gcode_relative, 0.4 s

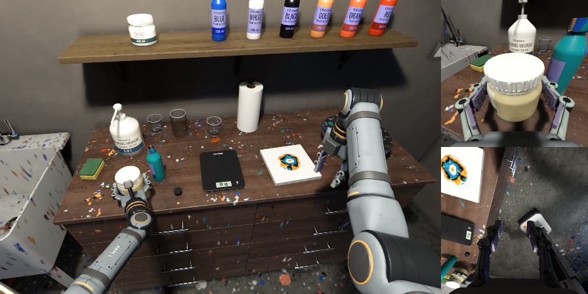R 647 -95 1125, 0 0 -100, -66 -75 0, 51. L 524 540 953, 67 72 -17, 73 -68 0, 91. Head 21 42. Camera 134 33 1622, 69 27 -67, 36 -93 0

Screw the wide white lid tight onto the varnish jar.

T1 G91 G1 X0.5 Y0.1 Z-0.1 A-0.1 B0.0 C0.2 S51.0
T2 G91 G1 X-1.9 Y21.3 Z-22.4 A-0.1 B0.0 C3.1 S80.8
